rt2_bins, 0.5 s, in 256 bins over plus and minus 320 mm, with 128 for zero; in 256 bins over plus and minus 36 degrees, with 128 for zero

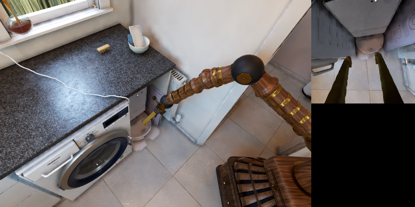R 957 -483 475, 32 -12 -94, -67 -73 -13, 104. Camera 1001 256 1712, -6 -59 -81, -100 -2 9

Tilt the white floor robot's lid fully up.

0 142 115 74 116 119 128 66
